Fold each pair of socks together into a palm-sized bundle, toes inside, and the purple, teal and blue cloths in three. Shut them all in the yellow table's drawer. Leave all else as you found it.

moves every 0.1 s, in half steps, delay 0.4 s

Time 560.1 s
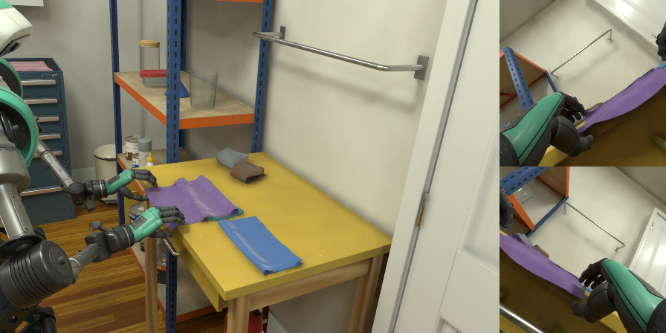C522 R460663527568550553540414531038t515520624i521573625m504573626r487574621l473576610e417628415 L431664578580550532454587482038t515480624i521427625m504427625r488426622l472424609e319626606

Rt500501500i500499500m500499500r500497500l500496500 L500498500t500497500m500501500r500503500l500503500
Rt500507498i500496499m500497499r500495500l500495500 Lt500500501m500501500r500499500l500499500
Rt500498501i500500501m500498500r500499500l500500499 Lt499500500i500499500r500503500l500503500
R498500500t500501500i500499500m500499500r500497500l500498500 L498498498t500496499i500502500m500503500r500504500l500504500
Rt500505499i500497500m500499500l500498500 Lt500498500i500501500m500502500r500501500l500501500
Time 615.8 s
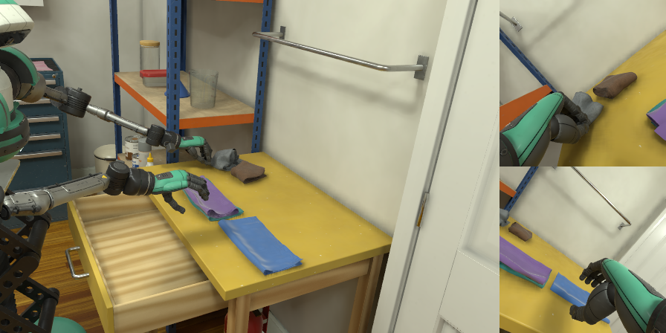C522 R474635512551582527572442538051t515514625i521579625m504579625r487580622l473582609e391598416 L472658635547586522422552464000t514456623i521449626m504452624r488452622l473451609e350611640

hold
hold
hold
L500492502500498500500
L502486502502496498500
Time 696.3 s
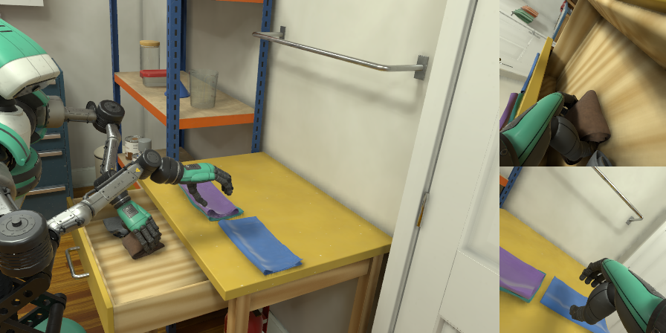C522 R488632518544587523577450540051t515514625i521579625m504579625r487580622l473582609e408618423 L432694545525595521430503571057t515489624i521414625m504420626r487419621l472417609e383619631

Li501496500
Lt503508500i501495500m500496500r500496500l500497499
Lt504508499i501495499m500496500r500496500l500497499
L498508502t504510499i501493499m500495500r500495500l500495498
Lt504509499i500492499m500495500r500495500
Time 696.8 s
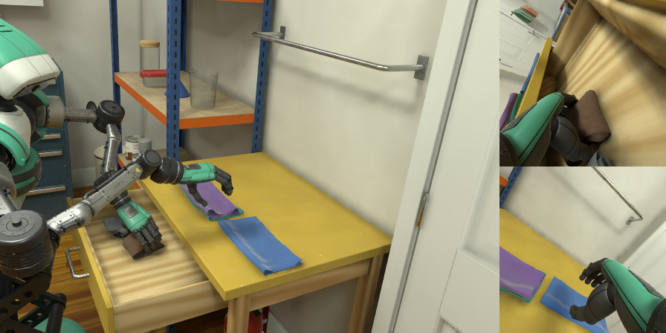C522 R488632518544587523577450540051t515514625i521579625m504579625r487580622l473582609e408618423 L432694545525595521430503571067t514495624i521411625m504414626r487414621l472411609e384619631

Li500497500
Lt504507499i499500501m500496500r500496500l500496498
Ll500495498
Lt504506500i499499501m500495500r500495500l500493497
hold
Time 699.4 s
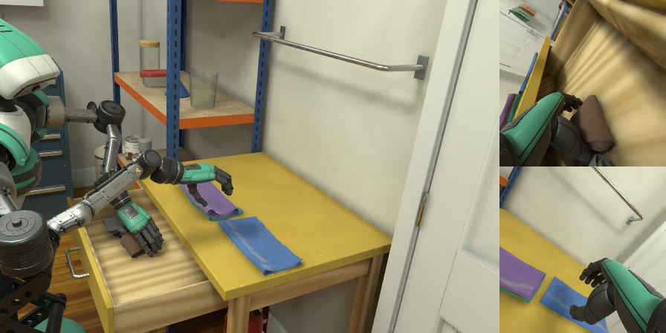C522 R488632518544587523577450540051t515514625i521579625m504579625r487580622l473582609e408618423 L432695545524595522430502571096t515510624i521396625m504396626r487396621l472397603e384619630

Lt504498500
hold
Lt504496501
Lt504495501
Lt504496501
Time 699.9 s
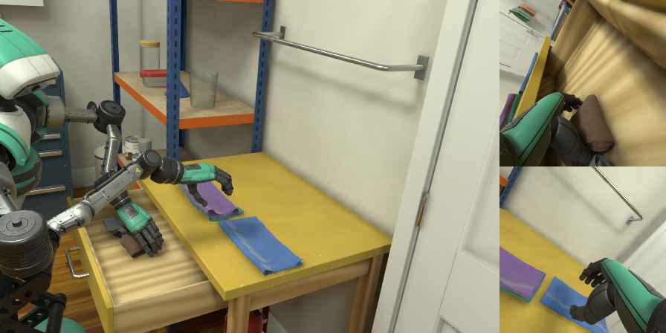C522 R488632518544587523577450540051t515514625i521579625m504579625r487580622l473582609e408618423 L432695545524595522430502571096t515510623i521396624m504396626r487396621l472397603e384619630

Lt504497501
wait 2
L498500500t504496501i500502501m500501500r500501500l500501501
L498494500t504499500i500499500m500498500r500498500l500498499
L496482499
L493470497498500500500
L493462495498500502500t498503500r500499500
L493460495497500505500t497504500
L493460495497500505500t497503500
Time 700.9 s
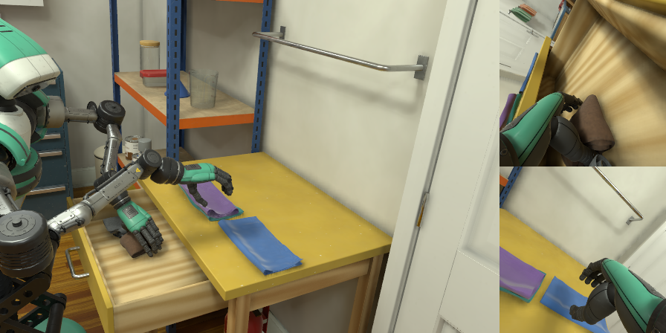C522 R488633518544587523577450540051t515514625i521579625m504579625r487580622l473582609e408618423 L432694545524595522430502571096t517508624i521396625m504396626r487396621l472398603e384619631

L491460495497500505500e499472506
L491460495496500503500e499472506
L489460496496500503500
L489462496497500505500
L493460497497500505500
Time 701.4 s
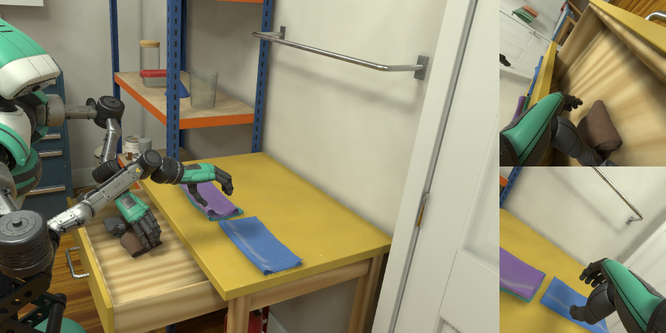C522 R488632518544587523577450540051t515514625i521579625m504579625r487580622l473582609e408618423 L430685544522596519430502571096t516512623i521395624m504394626r487393621l472395602e384615632

L494462499497500505500
L494460501496498503500
L494462503496494503500
L495460505494492503500
L493460507494490501500e489478510
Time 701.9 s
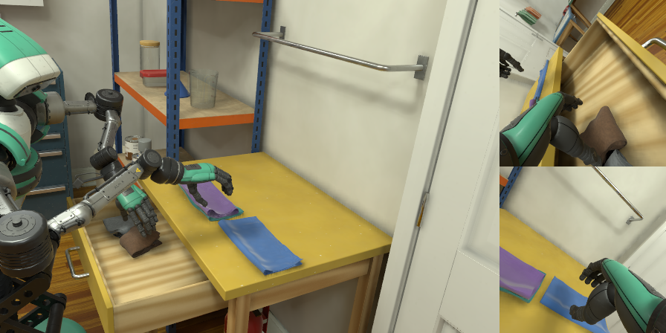C522 R488633518544587523577450540051t515514625i521579625m504579625r487580622l473582609e408618423 L427675543519597516430502571096t516512623i521395624m504394626r487393621l472395602e383609634

L493460509494488501500
L493462509496486501500
L494466511496486501500
L493472509496488501500
L495482507498492500500
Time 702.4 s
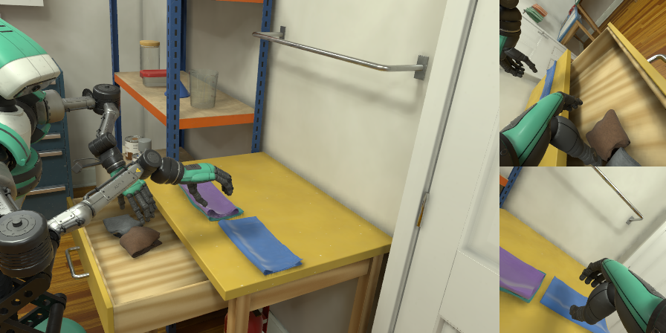C522 R488633518544587523577450540051t515514625i521579625m504579625r487580622l473582609e408618423 L426665543516598513426503567096t516512623i521395624m504394626r487393621l472395602e380604636

L498490502
L500496500500498500500
hold
hold
hold
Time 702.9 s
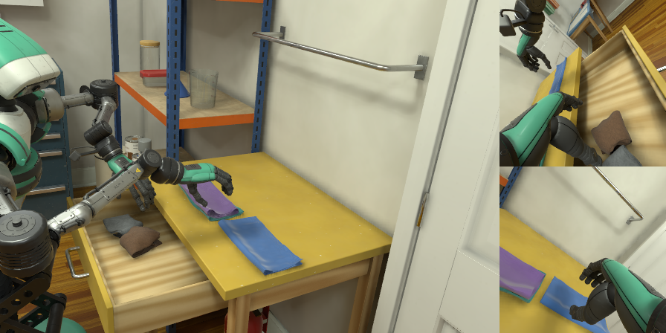C522 R488633518544587523577450540051t515514625i521579625m504579625r487580622l473582609e408618423 L424657546514598511419505558096t516512623i521395624m504394626r487393621l472395602e378601638

hold
L498506500495502497500t499500500i500501501r500505500l501503502
L496514503491504493500t499494502i499503501m500501500
L495526505486508490500t499498501i500501501r500502500l500501501
L495534505482510487500t500497501i500504501r500501500l500501501
L492540503478512485500t500490502i500508502m500504500
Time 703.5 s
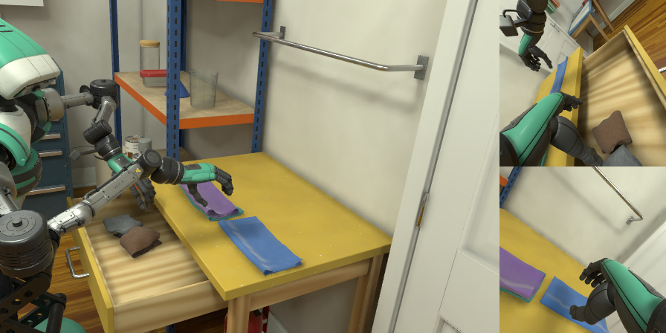C522 R488633518544587523577450540051t515514625i521579625m504579625r487580622l473582609e408618423 L424656546515598511419506558096t516512623i521395624m504394626r487393621l472395602e378601638

L492542503478512485500t500499501i500499500m500499500
L492542503480512487500t500493501i500497499m500501500e453540523
L493542505482510489500t500503499i500493498m500501500r500502500l500498499
L495542505484510490500i500499499m500504500l500499500
L495542505484510490500i500498499m500504500r500502500
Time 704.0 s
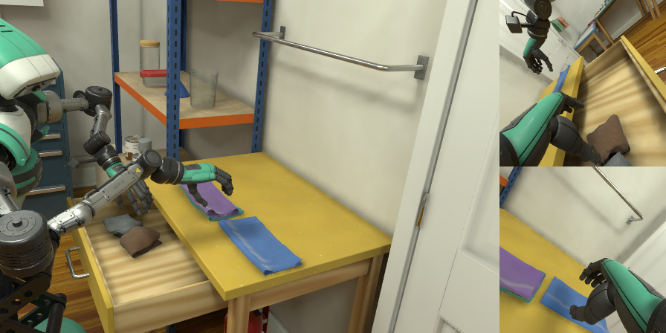C522 R488633518544587523577450540051t515514625i521579625m504579625r487580622l473582609e408618423 L423665546525597494425523562088t515504625i521405627m504397626r487398621l472399604e370610645

L495542505487508492500t500496501i500497499m500501500l500503502
L495542505489508494500t500501500i500494499m500501500l500499499
L496540503t500498500i500493498l500502501
L498538502t500492501i500499500m500503500r500503500l500503501
L500530500498500500500t500482502i500506502m500505500
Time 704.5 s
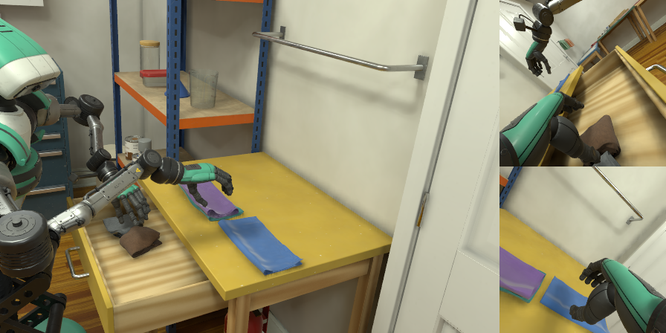C522 R488633518544587523577450540051t515514625i521579625m504579625r487580622l473582609e408618423 L422675546533592477434540564088t515505625i521405627m504400626r487400621l472398604e358620649

L500520500t500501500i500501500m500500499r500501500l500499500
Lt500509499i500497499m500498500r500498500l499496498
L498502500t500513498
Lm500499500
L500500500t500503499
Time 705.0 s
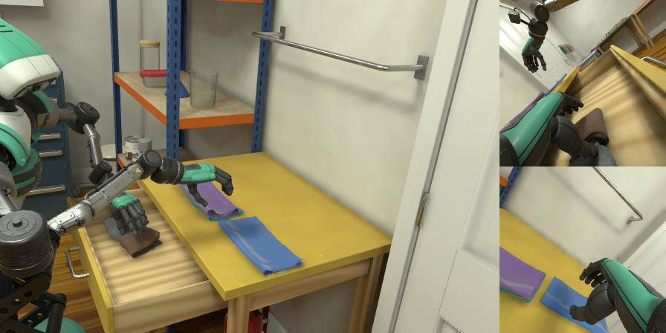C522 R488633518544587523577450540051t515514625i521579625m504579625r487580622l473582609e408618423 L421684547534590472437544564080t515497626i521401626m504402626r487402621l473405607e354628649

Lt500502499
Lt500502499
hold
hold
hold
hold
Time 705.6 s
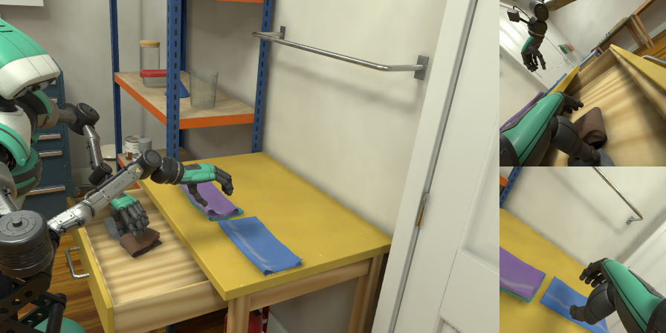C522 R488633518544587523577450540051t515514625i521579625m504579625r487580622l473582609e408618423 L421686547534590472437544564089t515505625i521401626m504401625r487400621l472401605e353629649

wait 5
L498504502
L498506502
L497506507
L495504509
L494502511t500500501
L492502511
L492502513
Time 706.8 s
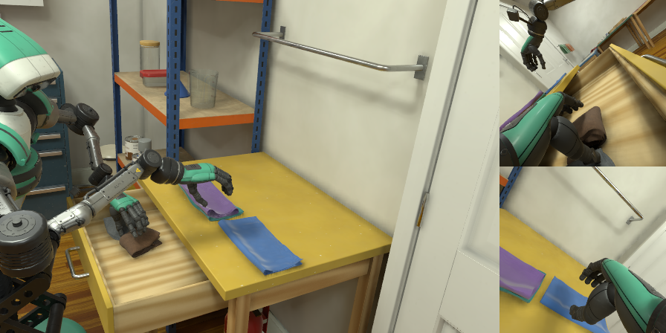C522 R488633518544587523577450540051t515514625i521579625m504579625r487580622l473582609e408618423 L421686547534590472437544564090t515506624i521401626m504400625r487400621l472401605e353629649

L494500513t500502499
L494500511
L494502511
L495500509t500503499
L499498504t500504499
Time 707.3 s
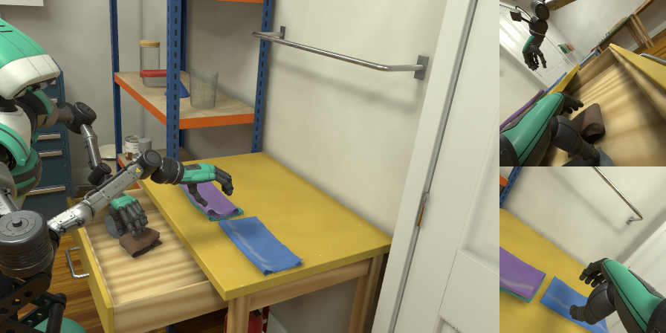C522 R488633518544587523577450540051t515514625i521579625m504579625r487580622l473582609e408618423 L420687550534590472437544564088t515504625i521401626m504400625r487400621l472401605e350628650

L500492500
L500484500
L500470500e505478505
L500458500t500501500e505470507
L500450500t500499500e503466508
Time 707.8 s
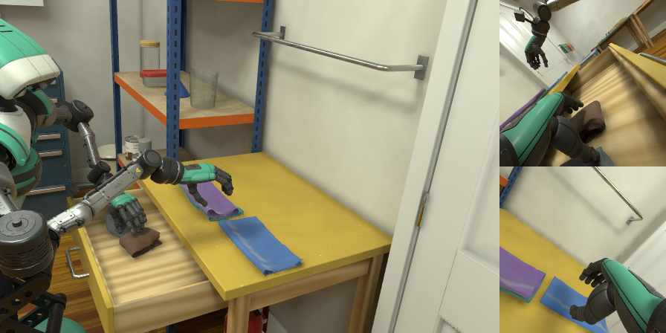C522 R488633518544587523577450540051t515514625i521579625m504579625r487580622l473582609e408618423 L418687552534590472437544564089t515505624i521400626m504400625r487400621l472401605e347627651

L500442500502500500500t500496500m500503500r500502500l500495498
L502438500505494505500i500500499l500499500
L504436501510488511500t500495500i500503499m500505500r500505500l500503502
L504446499512486512500t500496501i500499500m500501500r500503500l500506503
L502470500t500490501i500499500m500503500
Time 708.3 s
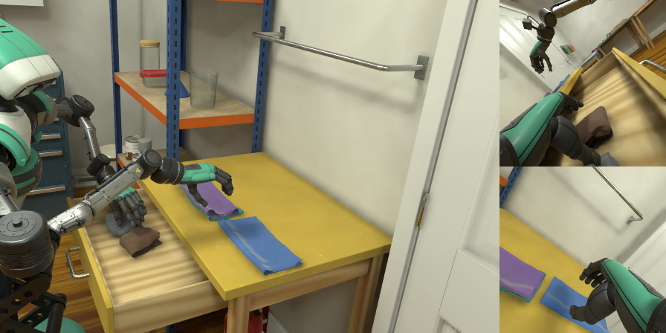C522 R488633518544587523577450540051t515514625i521579625m504579625r487580622l473582609e408618423 L419678552534590472437544564092t515508624i521400626m504400625r487400621l472401605e348621653

Lt500499500i500500499m500501500r500501500l500501500
L500500500500498500500l500501500
hold
Li500502499
Ll501502501
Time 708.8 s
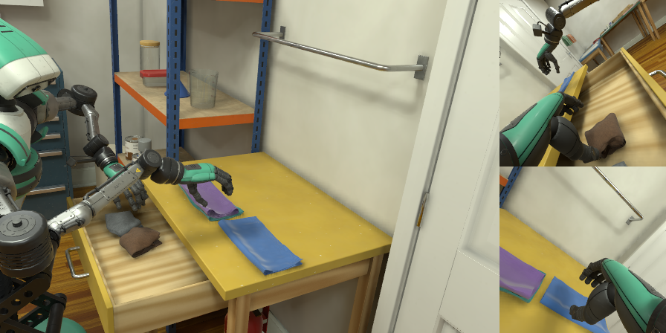C522 R488633518544587523577450540051t515514625i521579625m504579625r487580622l473582609e408618423 L419665552530594481429535561082t515500625i521400626m504405625r487405621l472403606e352612653

hold
L497510507496508499500
L496532517490524498500
L496550525485532494500
L497554523483534494500
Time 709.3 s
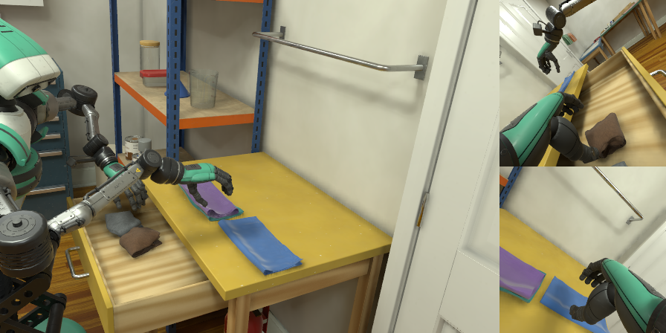C522 R488633518544587523577450540051t515514625i521579625m504579625r487580622l473582609e408618423 L419665552530594481429535561080t515501624i521405625m504406625r488405621l472405606e352612653

L496556517485532496500
L500554512486528498500
L499550508490522501500
L499540504
L498528502
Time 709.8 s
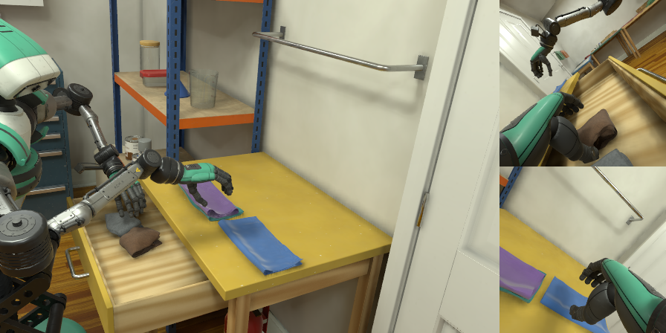C522 R488632518544587523577450540051t515514625i521579625m504579625r487580622l473582609e408618423 L418675556527590465445544571080t515501624i521405625m504406625r488405621l473406607e347612654

L496518503500500500500
L497512505
L495508507
L494506511
L494504513
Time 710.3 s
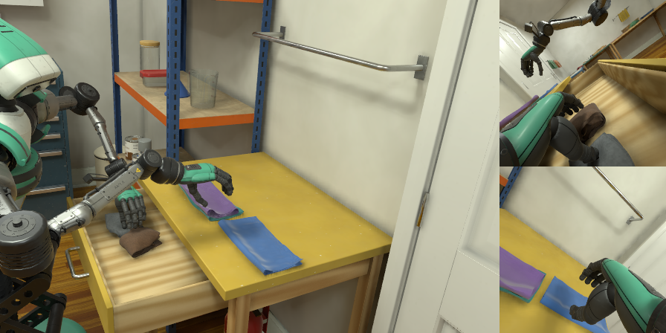C522 R488633518544587523577450540051t515514625i521579625m504579625r487580622l473582609e408618423 L418686558522587457454548575080t515501624i521405625m504406625r488405621l473406607e353611653

L492504515t501506500
L490504516
L490504516t501509499
L490504516t501510499
L492504515t501511498
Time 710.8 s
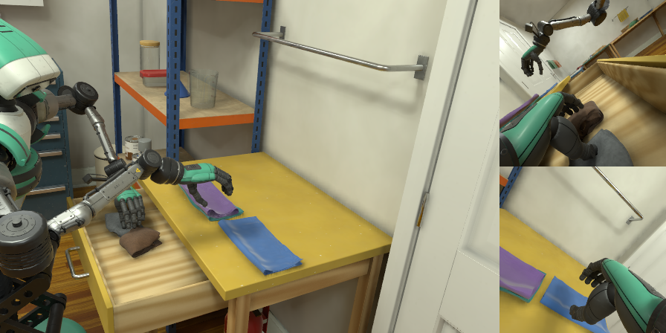C522 R488633518544587523577450540051t515514625i521579625m504579625r487580622l473582609e408618423 L416686560522588457455548575075t515495625i521405625m504406625r488405621l473406607e352610653

L492504513t501511498
L496504511t501512498
L497504507t500512498
Lt500512498
hold
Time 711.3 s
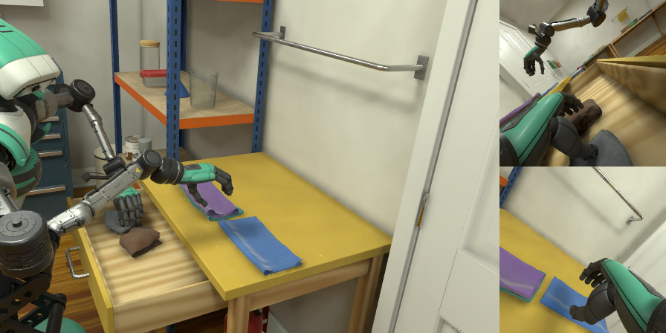C522 R488633518544587523577450540051t515514625i521579625m504579625r487580622l473582609e408618423 L414687563522588457455548575076t516496625i521405625m504406625r488405621l473406607e349608654

Lt499511498
Lt499511498
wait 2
Lt499509498
hold
Lt499508499
Lt500507499
Lt500506499
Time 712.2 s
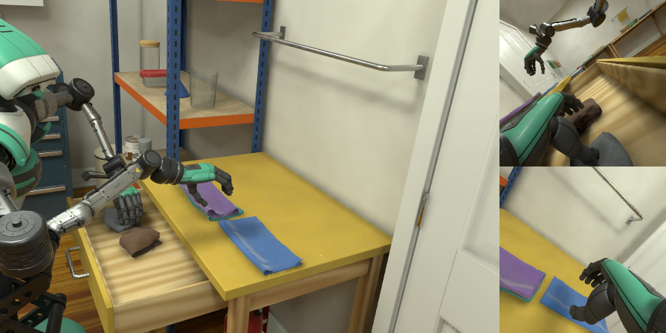C522 R488633518544587523577450540051t515514625i521579625m504579625r487580622l473582609e408618423 L414686564522588457454548575080t515501624i521405625m504406625r488405621l473406607e348607654

hold
L500502502
L498496502t499506498
L498486502t499505499
L498476500
L500464500t500501499
L500456498t500499500
L506450489509500505500t500497501
L511450478518500513500t500497501e537424480
